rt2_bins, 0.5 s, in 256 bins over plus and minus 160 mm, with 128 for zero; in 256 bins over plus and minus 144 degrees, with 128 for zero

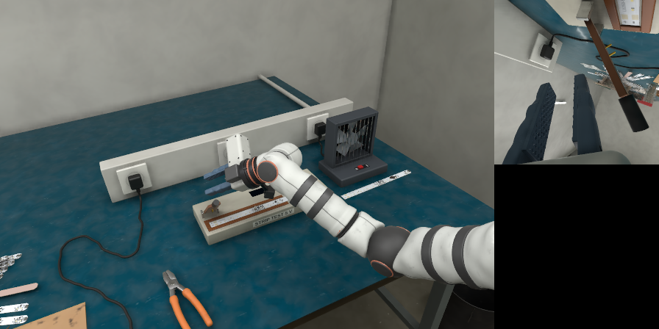R 670 -316 124, 84 18 -50, -48 68 -55, 28. Camera 232 224 637, 44 -71 -55, -87 -48 -7

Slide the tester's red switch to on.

0 106 151 94 126 135 128 181
